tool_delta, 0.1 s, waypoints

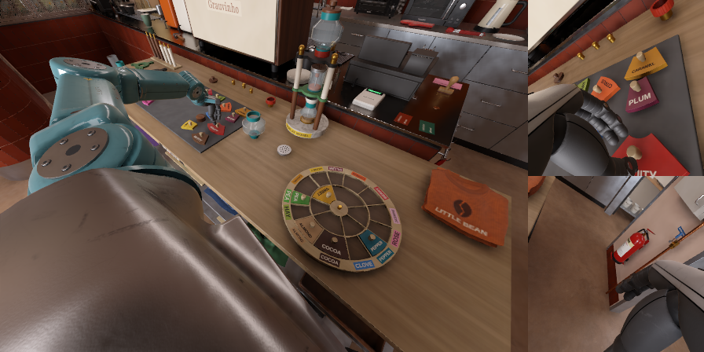R 490 319 -274, 0 100 0, 95 0 31, 96, tips 15 -12 123, 21 106 124, 4 106 125. L -217 464 692, 0 100 0, -10 0 -99, 25, tips 15 -27 124, 24 -67 125, 7 -67 125. Base. Head 52 52. Camera 522, 0 78 62, 100 0 0

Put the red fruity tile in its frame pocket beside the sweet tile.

R500500501t500500500 L501500503500500500501t500500500i500501500m500501500 B500500500 E499500
